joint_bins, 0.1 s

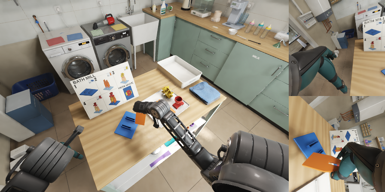R joints -13 8 22 124 14 -64 -45, 456 -441 168, 23 -49 -84, 94 35 5, 31, tips 14 14 124, 15 76 125, 6 44 67, -10 42 59. L joints 80 19 -82 104 45 -92 96, 527 -45 327, 1 -15 -99, -98 -20 2, 96, tips 15 12 123, 21 -106 124, 4 -106 125, -13 -107 122. Torso joints 580. Base. Camera 201 -66 821, 34 -56 -76, -85 -53 0

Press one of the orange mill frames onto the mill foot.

136 134 116 118 112 130 149 43 128 128 128 128 128 128 128 128 128 128 128 128 128 128 128 128 128 128 128 255 128 128 128 128 128 128 128 128 128 128 128 128 128 128 128 128
